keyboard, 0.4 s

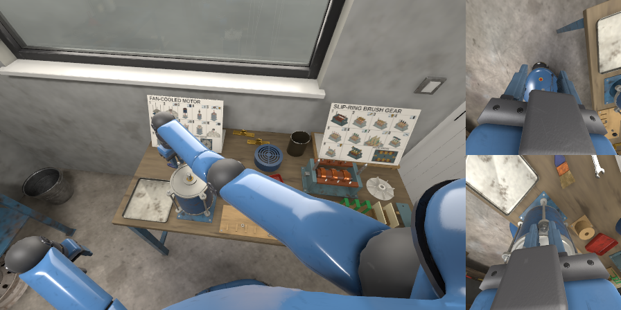R -229 695 490, -1 100 0, 64 1 76, 21. L -498 729 124, -14 98 10, 58 0 81, 58. Base. Head -13 53. Camera 953, 0 80 60, 100 0 0

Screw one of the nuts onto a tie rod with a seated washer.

R> r1 q50
